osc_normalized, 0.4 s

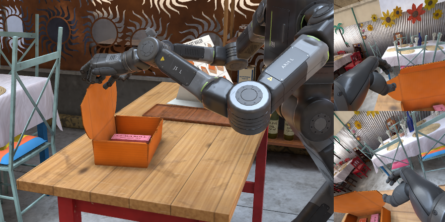R 551 -347 200, 44 78 -43, 84 -53 -10, 34, tips 15 22 124, 23 71 125, 6 71 125, -10 40 66, -21 39 60. L 609 33 271, 32 -54 -78, -91 5 -40, 34, tips 15 -23 125, 24 -71 126, 6 -72 126, -10 -41 65, -21 -40 59. Base. Camera 550 1334 574, -10 -95 -29, -99 11 0

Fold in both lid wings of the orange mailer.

[0.000, 0.000, 0.000, 0.000, 0.000, 0.000, 0.30, 0.000, 0.000, 0.000, 0.000, 0.000, 0.000, 0.000, 0.000, 0.000, 0.000, 0.000, 0.000, 0.000, 0.000, 0.000, 0.173, 0.189, -0.146, -0.324, 0.297, -0.045, 0.29, 0.000, 0.000, 0.000, 0.000, 0.000, 0.000, 0.000, 0.000, 0.000, 0.000, 0.007, 0.007, 0.003, 0.004, 0.006, 0.000, 0.000, 0.000]
